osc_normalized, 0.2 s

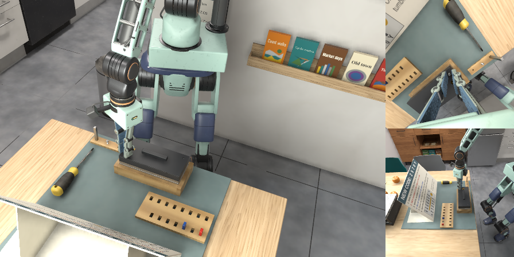R 441 -142 104, 0 -1 -100, -72 -70 0, 15. Base. Camera 1155 -16 864, -73 6 -68, 0 100 9

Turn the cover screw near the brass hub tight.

[0.005, -0.001, -0.004, 0.011, -0.003, 0.711, 0.80, 0.000, 0.000, 0.000]
